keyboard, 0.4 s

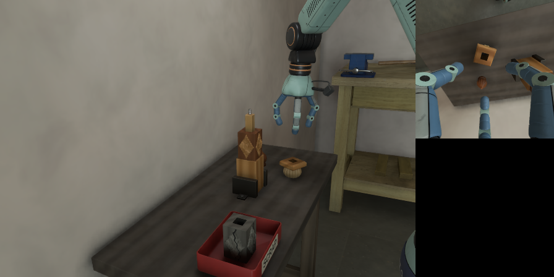R 244 302 968, -5 100 3, -95 -4 -32, 80, tips 0 -48 147, 41 24 146, -42 24 147. Camera 469, -2 33 94, 100 5 0

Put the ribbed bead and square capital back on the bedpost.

> f73 k1 q11 l3
